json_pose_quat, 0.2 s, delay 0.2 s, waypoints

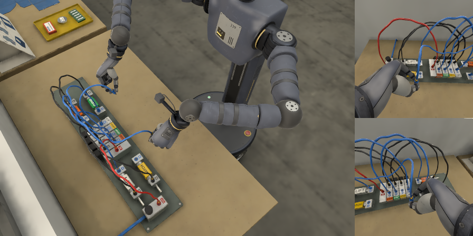R 649 -104 229, 6 50 -86, 82 -52 -25, 1, tips 14 36 124, 16 59 126, 7 45 63, -10 43 56, -22 41 51. L 640 165 225, -6 -56 -83, -91 -31 28, 1, tips 15 -36 124, 16 -58 126, 6 -45 63, -10 -42 56, -22 -41 51. Base. Camera 906 605 1155, -35 -40 -85, -78 63 2
{"right": {"position": [0.649, -0.104, 0.229], "rotation": [0.218, -0.859, -0.440, -0.145], "gripper": 0.001, "thumb": [0.014, 0.036, 0.124], "index": [0.016, 0.059, 0.126], "middle": [0.007, 0.045, 0.063], "ring": [-0.010, 0.043, 0.056], "little": [-0.022, 0.041, 0.051]}, "left": {"position": [0.640, 0.165, 0.225], "rotation": [0.262, 0.797, -0.527, 0.135], "gripper": 0.001, "thumb": [0.015, -0.036, 0.124], "index": [0.016, -0.058, 0.126], "middle": [0.006, -0.045, 0.063], "ring": [-0.010, -0.042, 0.056], "little": [-0.022, -0.041, 0.051]}, "base": [0.000, 0.000, 0.000]}

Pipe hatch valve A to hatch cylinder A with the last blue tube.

{"right": {"position": [0.714, -0.078, 0.194], "rotation": [0.128, -0.889, -0.365, -0.243], "gripper": 0.000, "thumb": [0.017, 0.059, 0.115], "index": [0.020, 0.036, 0.116]}, "left": {"position": [0.691, 0.139, 0.183], "rotation": [0.184, 0.817, -0.497, 0.227], "gripper": 0.000, "thumb": [0.017, -0.055, 0.117], "index": [0.019, -0.038, 0.118], "ring": [-0.011, -0.043, 0.056], "little": [-0.021, -0.041, 0.052]}}
